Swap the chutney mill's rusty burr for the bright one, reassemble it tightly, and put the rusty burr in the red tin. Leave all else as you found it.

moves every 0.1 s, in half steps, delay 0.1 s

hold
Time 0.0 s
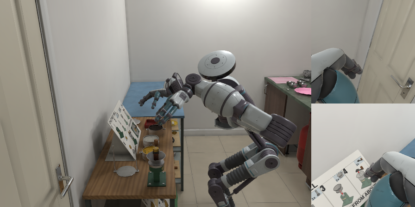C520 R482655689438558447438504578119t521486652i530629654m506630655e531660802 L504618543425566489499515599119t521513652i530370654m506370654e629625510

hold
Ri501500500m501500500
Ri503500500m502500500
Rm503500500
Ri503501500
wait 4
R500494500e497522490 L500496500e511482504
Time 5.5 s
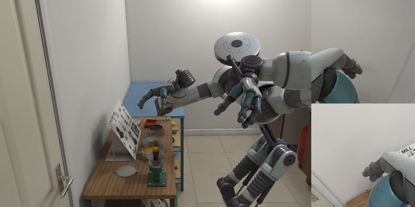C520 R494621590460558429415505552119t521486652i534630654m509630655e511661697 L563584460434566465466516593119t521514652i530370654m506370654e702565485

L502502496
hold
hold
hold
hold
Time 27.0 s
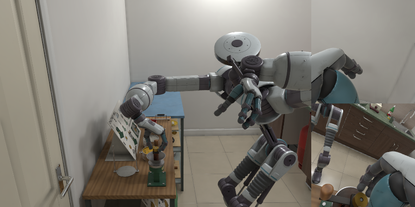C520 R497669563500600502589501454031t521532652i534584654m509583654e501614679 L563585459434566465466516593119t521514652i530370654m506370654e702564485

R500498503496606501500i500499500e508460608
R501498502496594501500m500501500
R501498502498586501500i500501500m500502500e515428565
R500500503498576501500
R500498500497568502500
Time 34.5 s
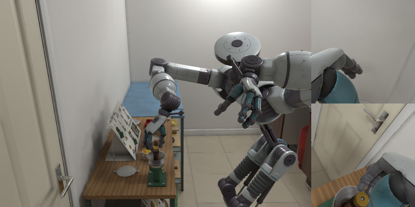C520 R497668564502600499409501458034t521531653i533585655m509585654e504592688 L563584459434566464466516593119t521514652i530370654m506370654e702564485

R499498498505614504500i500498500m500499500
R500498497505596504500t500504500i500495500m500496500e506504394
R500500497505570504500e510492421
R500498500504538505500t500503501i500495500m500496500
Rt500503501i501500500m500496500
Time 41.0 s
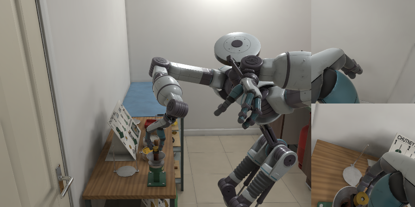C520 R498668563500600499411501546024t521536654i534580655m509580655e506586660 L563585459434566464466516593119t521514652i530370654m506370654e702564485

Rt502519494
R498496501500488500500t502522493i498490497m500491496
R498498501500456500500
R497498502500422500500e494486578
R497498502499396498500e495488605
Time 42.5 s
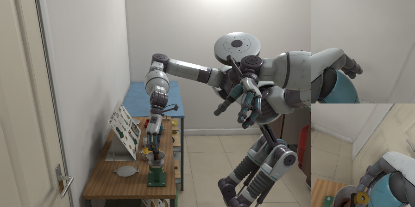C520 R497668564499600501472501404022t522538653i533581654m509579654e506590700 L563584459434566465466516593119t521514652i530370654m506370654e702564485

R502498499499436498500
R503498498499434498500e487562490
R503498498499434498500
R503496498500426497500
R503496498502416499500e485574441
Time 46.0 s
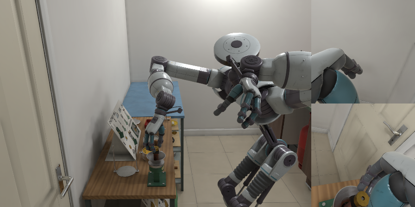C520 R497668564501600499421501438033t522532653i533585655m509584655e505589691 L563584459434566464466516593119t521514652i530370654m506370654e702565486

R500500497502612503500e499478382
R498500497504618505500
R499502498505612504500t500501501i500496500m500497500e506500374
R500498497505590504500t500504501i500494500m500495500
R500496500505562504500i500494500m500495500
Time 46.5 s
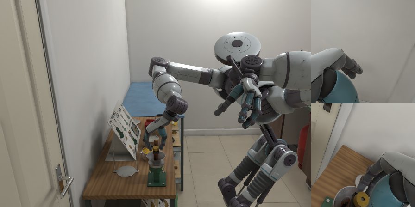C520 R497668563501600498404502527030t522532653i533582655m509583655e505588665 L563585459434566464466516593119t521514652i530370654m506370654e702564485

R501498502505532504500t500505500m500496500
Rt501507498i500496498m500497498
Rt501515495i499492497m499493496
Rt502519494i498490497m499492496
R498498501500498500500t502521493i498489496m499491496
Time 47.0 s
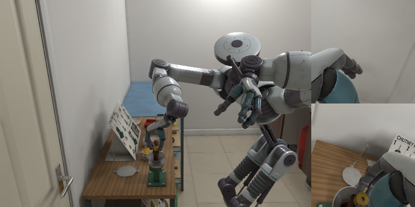C520 R498668563500600500411500546023t522536653i534579654m509579654e505589660 L563585459434566464466516593119t521514652i530370654m506370654e702564485

R498498501500472500500t502521494i498488497m500491497e500486526
R498498501499438498500t502519495i498489497m500492497
R500498503499408498500t501516496i499491498m500493498e494488593
R498498504499390498500t501519494i498490497m500492497e494500616
R500498503497384500500t501521493i498489496m500491496e498504625
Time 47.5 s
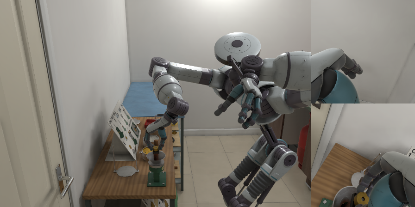C520 R498668563500600501400500502022t522536653i534579655m509579654e504587675 L563584459433566465466516593119t521514652i530370654m506370654e702564485

R498500501496386498500
R498498501496396498500m499492497e504522606
R498498501498406497500e512486577
R501500502498412497500e521442544
R498498501498422497500e524426522
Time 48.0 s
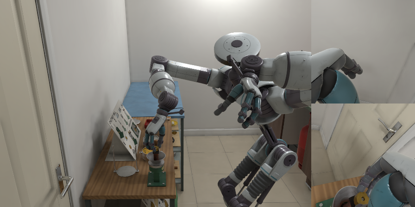C520 R497668563499600502431501427022t522537653i533579654m508578654e505588694 L563584459434566465466516593119t521514652i530370654m506370654e702565486

R498498501498432497500e517450512
R498498501498440497500
R500498500498442497500
R500498500498440497500
R500498500499438496500e479588506
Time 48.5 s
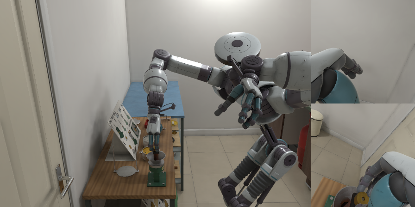C520 R497668563499600500489500401022t522537653i533579654m508579654e507586699 L563585459434566465466516593119t521514652i530370654m506370654e702564485

R500498497500436497500
R500498497500432497500
R502498499499422498500e483580458
R502498499500412497500
R500498497502400499500t500520494i499488497e487556411
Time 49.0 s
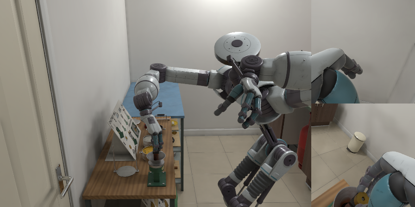C520 R497668564500600499548499412022t522537652i533579654m508579654e502607693 L563585459434566464466516593119t521514652i530370654m506370654e702564485

R502498496502390499500e492540388
R502496496503382500500
R502498496503380500500e506508367
R500502497503392500500
R500500497504414502500e512488407
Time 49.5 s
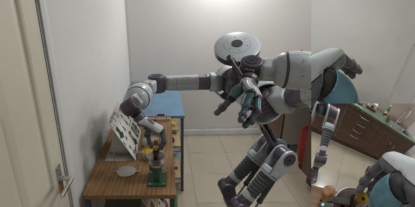C520 R497668563501600498599499489022t521537653i534578654m508579654e501614665 L563585459434566464466516593119t521514652i530370654m506370654e702564485

R502498499504444502500
R503492500505474504500
hold
hold
R502498499
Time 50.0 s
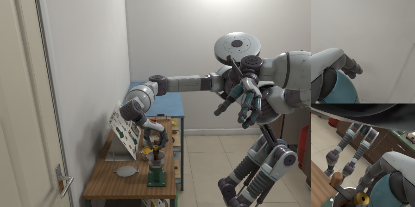C520 R497667563500600499597500523022t521537653i534578654m508579654e502612657 L563585459434566464466516593119t521514652i530370654m506370654e702564485

hold
hold
R500488500500500500500
R500474500
R493460498500502500500
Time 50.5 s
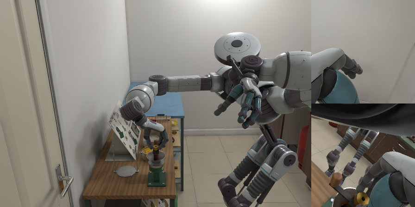C520 R497666563500600500597500522022t521537653i534578654m508579654e503611657 L563585459434566464466516593119t521514652i530370654m506370654e702564485

R482458493500506500500t501514496i498491497m501494497e503476490
R451468485500518500500m501494498e504480479
R422486477500530500500t501517495i498490497m500493497e506490468
R401502473500538500500t501520494i498489496m500491497e507502457
R398508470501540502500t502521494e512506450
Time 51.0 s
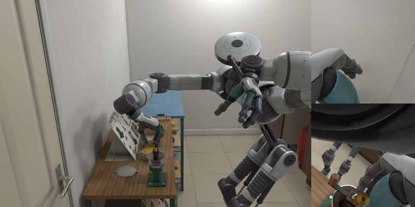C520 R486658560501600500600499508022t521536653i534578654m509579654e504608651 L563584459434566464466516593119t521514652i530370654m506370654e702564485

R408520473500540503500e510514454
R423534476500540503500i498489497e509520463
R445558484500540503500e501530489
R461574489500540503500e497538512
R481596495500540503500e490550536
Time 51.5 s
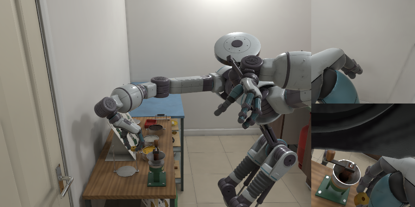C520 R467665555501600500597499477022t521537653i534579654m509579654e506612643 L563585459434566464466516593119t521514652i530370654m506370654e702564485

R492606499500540503500e489554554
R500616503498540501500e487560561
R501616502498540501500e491560557
R501614502498530501500e497560538
R501610502498518501500e503558520
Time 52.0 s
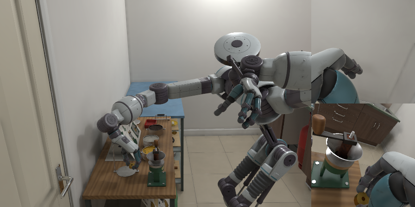C520 R465694554501600501582500443022t521537653i534579654m509579654e504628654 L563584459434566465466516593119t521514652i530370654m506370654e702564485

R503596500e506554501
R500574500e508542497
R502548499e506526495
R503534500t502515496i498491497m499493497e504516495
R500514500t501505499i499497499m500497499
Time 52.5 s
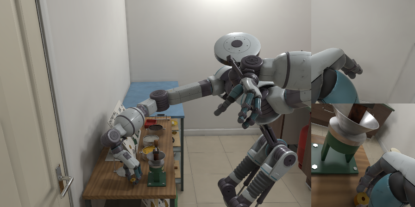C520 R465713554500600500579500439022t521537653i534579654m509579654e505638653 L563585459434566465466516593119t521514652i530370654m506370654e702564485

R500506500t500499500i500501500m500501500
hold
Ri500501500m500501500
Rt499500500i500501500m500501500
Rt500498500i500503500m500503500
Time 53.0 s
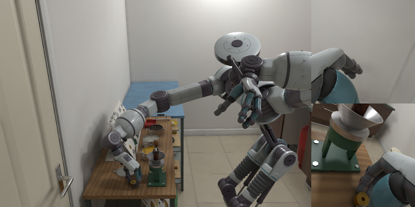C520 R465714554500600500579500439026t521534653i534580655m509581654e505638653 L563585459434566464466516593119t521514652i530370654m506370654e702564485

Rt500494500i500507500m500507500
Rt500494500i500506500m500505500
Rt500496500
hold
Rt501500500
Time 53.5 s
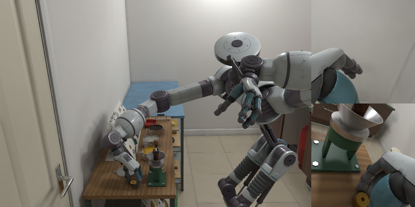C520 R465714554500600500579500439039t521529653i534588655m509587654e505638653 L563585459434566464466516593119t521514652i530370654m506370654e702564485

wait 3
R500488500
R500470500t500501500i500499500m500499500
R500442500498502501500t500502500i499498500
R500424500500508503500t500507499i499496499m500496499
R500418500499520506500t500500501i500499500m500499500e484448548
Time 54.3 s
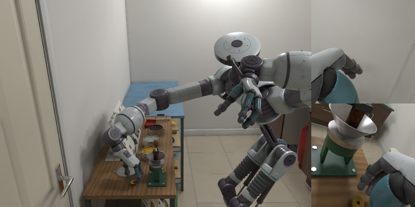C520 R465707554499600500579500438036t522530653i534586655m509586654e504635655 L563585459434566465466516593119t521514652i530370654m506370654e702564485

R501424502499532506500m500501500e484444561
R501428502499538508500t500497501e486442567
R501428502499540508500t500499500i500501500e489442564
R503428500499540508500e492440559
R503428500499540508500e496436554
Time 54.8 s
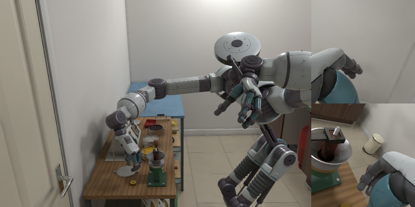C520 R465688554493600501558505419036t521530654i534586655m509586654e501621668 L563585459434566465466516593119t521514652i530370654m506370654e702564485

R502428499497540510500e500432548
R502430499497540510500e502426539
R501432502497540510500e507422538
R506436505499540508500e510416533
R512444509499540508500
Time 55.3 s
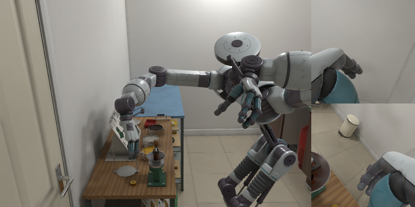C520 R465670554485599504526508404037t521530653i534586655m509586654e501603679 L563584459434566465466516593119t521514652i530370654m506370654e702564485

R518452514499540508500
R523460520499540511500
R530466525499540511500e527406525
R539476531500538510500e533402523
R545484536499540508500e535406516
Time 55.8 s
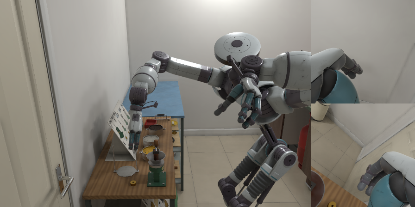C520 R472659560479597510487508401037t521530653i534586655m509586654e508576687 L563584459434566465466516593119t521514652i530370654m506370654e702564485

R549494540499540508500e535416513
R553498542500540510500e533428507
R555502546500540510500e529442505
R554502544500540510500e522458506
R554502544501540507500e507490512
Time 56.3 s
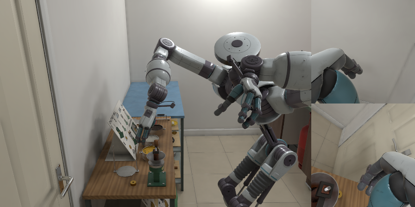C520 R484658569476596516457505410037t521530653i534586655m509586654e515561689 L563585459434566465466516593119t521514652i530370654m506370654e702564485

R554502544501540507500e499504508
R552502541502538509500
R545500536502534509500
R535502526502526506500
R522502516502518503500
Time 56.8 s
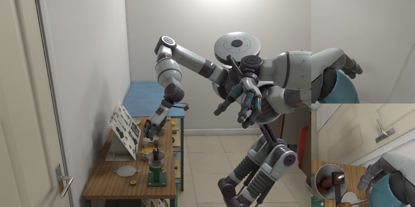C520 R497658580476594523429500429037t521530653i534586655m509586654e517558691 L563584459434566465466516593119t521514652i530370654m506370654e702564485

R509500508
R502500503
hold
hold
hold
R503514498
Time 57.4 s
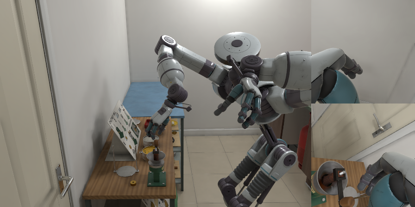C520 R498659581476594525427500432037t521530653i534586655m509586654e517557689 L563584459434566464466516593119t521514652i530370654m506370654e702564485

R503528498
R503546498500502500500e487522480
R500554497e486526478
R502548499e487524483
R500530500
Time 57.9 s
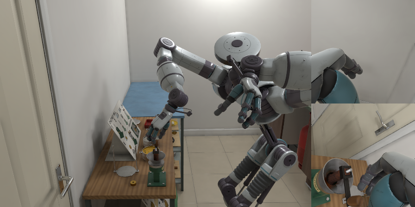C520 R499666581477594526426500432037t521530653i534586655m509586654e514561686 L563585459434566464466516593119t521514652i530370654m506370654e702564485

R500512500
hold
hold
Rt500503500i500498500m500499500
Rt500506500i500495500m500495500
Rt500506500
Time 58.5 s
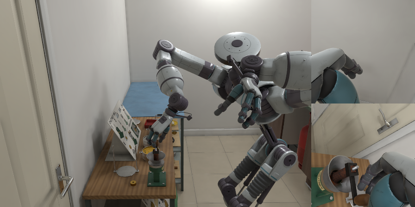C520 R499671581477594526426500432034t521531653i534585655m509586654e513564685 L563585459434566464466516593119t521514652i530370654m506370654e702564485

Rt500505500i500495500m500495500
Rt500505500i500495500m500495500
Rt500505500i500495500m500495500
Rt500505500i500495500m500495500
Rt500500499i500495500m500498500
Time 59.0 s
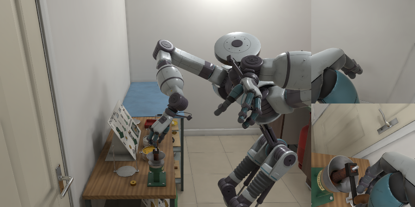C520 R499671581477594525426500432020t522538654i534578655m509578654e513564685 L563584459434566464466516593119t521514652i530370654m506370654e702564485

Ri500495500m500501500
Rt500510497i499497498m499496498
Rt501520495i499494498m499492497
Rt501517496i499496498m499493498
Rt502516496i499494498m500492497
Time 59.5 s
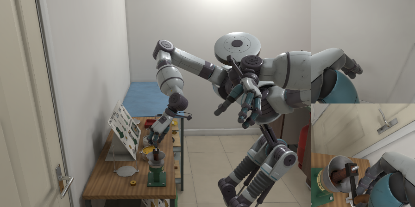C520 R499671581477594525426500432016t521540653i534575654m509577654e513564685 L563585459434566464466516593119t521514652i530370654m506370654e702564485

Rt502516495i498493497
R500502500i498492497m500491496
Rt502517495
hold
Rt502518495
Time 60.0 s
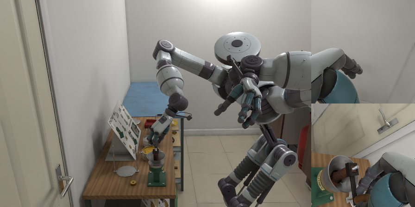C520 R499671581477594525426500432015t521541653i533575654m509577654e513564685 L563584459434566464466516593119t521514652i530370654m506370654e702564485

Rt502518494m499490496
R499502498t502519494i499491497
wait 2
Rt503522493i498490497m500489495
Rt503523492m500488495
R500496500
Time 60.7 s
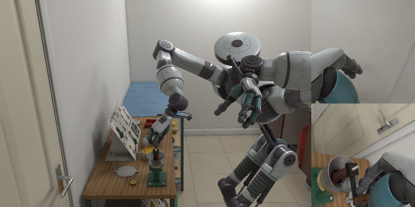C520 R499671581477594525426500432014t521541653i534574654m509577654e513564685 L563584459434566464466516593119t521514652i530370654m506370654e702564485

R500486500
R500472500 L498502501499502498500
R500460500 L496506505498506497500
R503446508500498500500e522464518 L492514509495512494500
R508430517e524464537 L488522514491518489500
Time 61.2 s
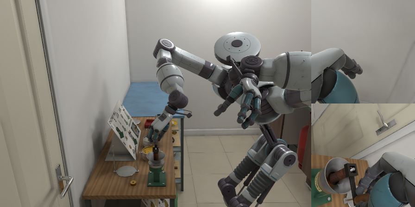C520 R499666581477594525426500432014t521541653i534574654m509577654e514562687 L563585459434566465468517593119t521514652i530370654m506370654e702564485

R521434540500492500500e513494576 L482530519489524486500
R535462574500486500500e509518609 L480534523488530481500
R546496601499480498500e518522628 L475538527487532480500
R547512610499478498500e529520632 L474536528485532481500
R544536593502482499500e518532605 L475538527485532481500
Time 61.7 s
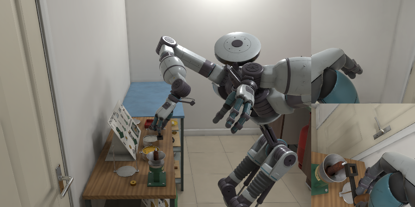C520 R505655593474594523433499426014t521542653i534574654m509577654e519560707 L558593464436572472491529595119t521514652i530370654m506370654e703566486

R532570564502488499500e498550560 L477538523488532481500
R519600534e477564516 L477540520488532481500
R507616512e461576489 L472542519488532481500
R501618502e456586476 L472540522487532480500
R500616500e459586473 L473538524487532480500
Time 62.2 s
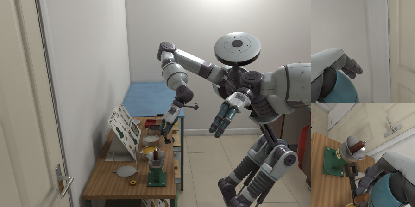C520 R512676608472594521440500420014t521542653i534574654m509577654e515577719 L552604471443580480525540588119t521514652i530370654m506370654e703567485

R501616502e465586474 L477538526485532481500
R501616502e469592476 L477538526487532483500
R503604500e474584480 L477536526488534481500
R502582499e482566486 L474536522488534481500
R502562499e489550489 L476536521488532481500
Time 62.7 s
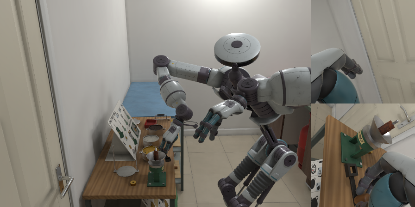C520 R512704608472594521440500420014t521542653i534574654m509577654e508598713 L546614478453587484556543571119t521514652i530370654m506370654e699565483

R500540500 L479536522488528484500
R500522500t502511497i499495499m500494498 L482528519490522487500
R501510502t500499500i500499500m500499500 L488520514495516491500
R500502500i500501500m500501500 L493508508498510494500
hold
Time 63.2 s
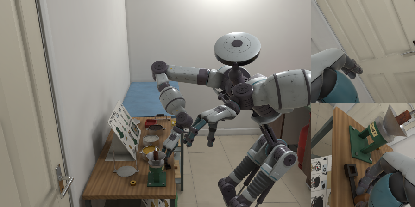C520 R512711608472594521440500420015t521541653i534575655m509578655e507603712 L542621482461591485573541555119t521514652i530370654m506370654e694563481

Rt500500499i500501500m500501500
Rt500499500i500501500
Rt500495500i500506500m500505500
Rt500490500i500511499m500509499
Ri500509500
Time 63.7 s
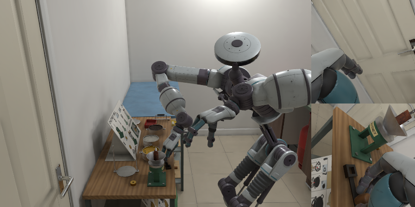C520 R512711608472594521440500420024t521536653i534579654m509582655e507603712 L541621483461591485574540554119t521514652i530370654m506370654e694562481

Rt500495500m500503500
R500496500 L498502504
R500486500 L493508513498504497500
R500468500m500499500 L480514530495508494500
R498444501e509452508 L464524555493516491500
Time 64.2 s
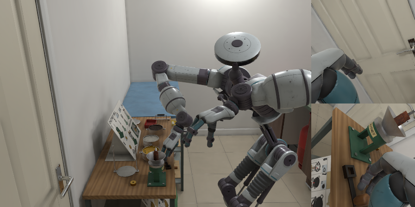C520 R512708608472594521440500420037t521529653i534587655m509587654e507601713 L540622485463591485576540551119t521514652i530370654m506370654e691562480

R498424501500496500500e517430515 L452532575490522487500
R497412500500484500500e527418532 L445538583491524485500
R499408498500476500500t500499500m500501500e535416541 L444536581491524485500
R500426500500476497500e534432544 L452534572492522486500
R494436499499478498500e532442538 L461522561493518491500e419542457
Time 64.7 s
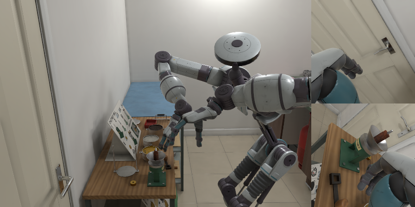C520 R512690608470594518449500414037t521529653i534587655m509587654e512587718 L529630503470594484588534534119t521514652i530370654m506370654e672566469

R496450501499480498500 L469522554494516492500e426542463
R493452501500480500500 L472522552497514492500
R488452497500482500500 L472522549494514492500e430490491
R485450497499482498500e524480534 L471522548494514492500e431446513
R482450496499482498500e521498540 L468520550494514492500e432410533
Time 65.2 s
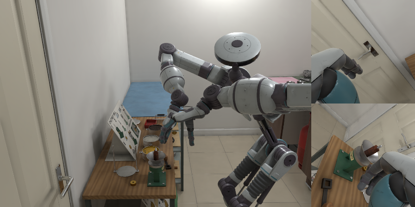C520 R510677607467594512465500406038t521529653i534587655m509587654e520574726 L522636516475595481594529521119t521514652i530370654m506370654e652571462

R480450497499482498500e517508542 L467522556495516491500e423402544
R478448497499482498500e519498534 L462526565494518489500e407414547
R474444492499482498500e519492528 L455530570493520488500e394426546
R477454493500484500500e514498522 L450536576492522486500e381436552
R482466493500486500500e508504517 L448538583492524486500e373448555
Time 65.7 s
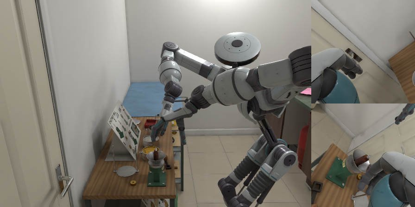C520 R505664606466594507480500402038t521529653i534587655m509587654e525572734 L513643532481596478598520505119t521514652i530370654m506370654e630549473

R490482497e504506512 L447542592492526486500e369464556
R494492499499496498500e502504506 L447548594489528486500e367490547
L453554592491528485500e370526528
L459556585491526485500e379558507
L469548567493522488500e405568495
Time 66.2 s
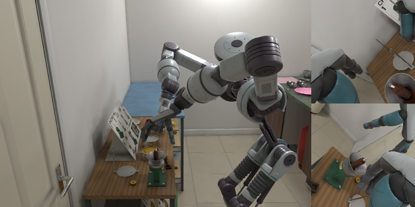C520 R503660605466594505485500401038t521529653i534587655m509587654e526573737 L501654555489595472598506481119t521514652i530370654m506370654e596542486

R502502499 L481536545497516492500e435564492
L491518525498508497500e467540487
L499506508500504500500e489524489
hold
hold
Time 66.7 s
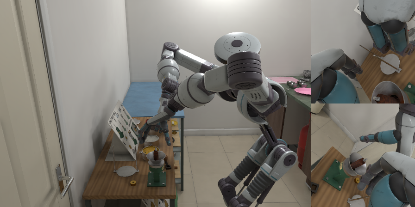C520 R503660605466594505485500401038t521529653i534587655m509587654e526573737 L497661563491595469596500472119t521514652i530370654m506370654e581554486

hold
hold
L500500500
L501506502e496514495
L500520503e488536484
